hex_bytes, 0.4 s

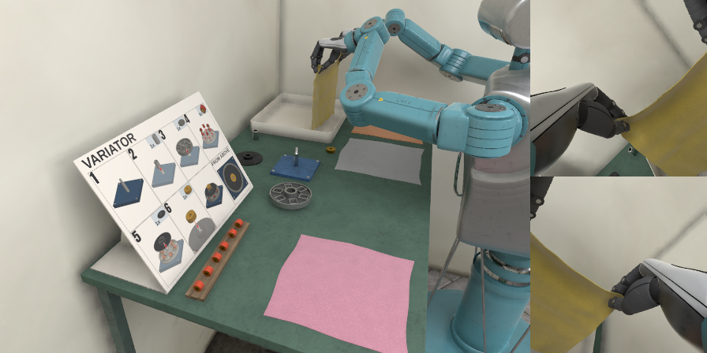R 278 321 1444, -37 90 22, -78 -43 46, 0, tips 15 40 124, 23 51 126, 4 49 125. L 176 320 1270, -38 90 22, 77 44 -46, 0, tips 16 -40 125, 22 -51 126, 4 -46 125. Base. Camera 565, 0 50 86, 100 0 0

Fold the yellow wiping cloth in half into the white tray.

8058088C67F4806804FFF8008008008008008008008008008047FD8C77F38067FEFFF800800800800800800800800800800800800
